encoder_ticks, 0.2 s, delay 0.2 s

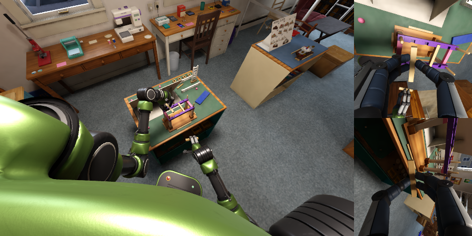R joints -41 -21 118 -4 -82 14, 392 5 139, 73 37 -57, 51 26 82, 7, tips 0 -13 145, 12 12 146, -12 11 146. L joints 10 1 118 36 -80 142, 532 214 248, 17 -15 -97, 80 -56 22, 8, tips 0 12 144, 12 -13 146, -12 -13 146. Torso joints 725. Base. Camera 95 20 934, 47 15 -87, 30 -96 0
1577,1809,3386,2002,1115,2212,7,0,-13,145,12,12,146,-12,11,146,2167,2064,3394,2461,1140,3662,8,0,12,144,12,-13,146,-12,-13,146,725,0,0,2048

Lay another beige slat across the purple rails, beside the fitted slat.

1576,1808,3387,2002,1115,2213,0,0,-6,142,12,5,144,-12,4,144,2113,2102,3262,2479,1214,3557,0,0,7,142,12,-8,144,-12,-8,144,726,0,0,2048
